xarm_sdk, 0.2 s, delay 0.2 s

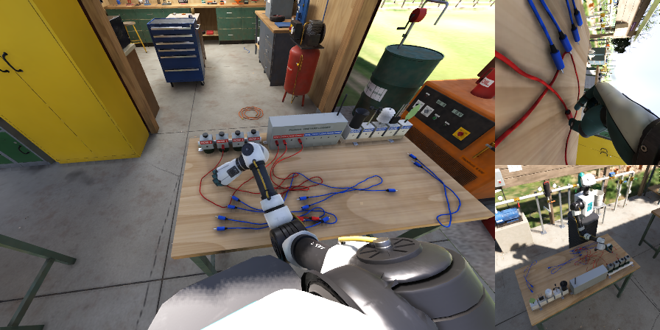R 536 -86 27, 61 37 -70, -52 86 0, 10, tips 15 29 124, 15 64 125, 7 43 74, -10 40 66, -22 39 59. Base. Head -22 48. Camera 71 -32 635, 61 -25 -75, -37 -93 0
arm.set_servo_cartesian([535.7, -85.5, 27.2, 179.9, 45.8, -149.0])
arm.set_gripper_position(84)
arm.move_thumb(14.8, 29.3, 124.2)
arm.move_index(15.1, 64.2, 125.3)
arm.move_middle(6.5, 43.4, 74.2)
arm.move_ring(-9.8, 40.2, 65.7)
arm.move_little(-21.6, 39.4, 59.1)
base.move(0.0, 0.0, 0.0)
head.move(-21.9, 48.0)

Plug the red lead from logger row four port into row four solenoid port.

arm.set_servo_cartesian([537.7, -84.5, 12.1, 180.1, 45.9, -148.9])
arm.set_gripper_position(29)
arm.move_thumb(14.8, 33.3, 124.2)
arm.move_index(15.1, 59.3, 125.3)
arm.move_middle(6.4, 43.5, 73.6)
arm.move_ring(-9.9, 40.2, 65.5)
arm.move_little(-21.1, 39.3, 58.2)
base.move(0.1, -0.1, 0.0)
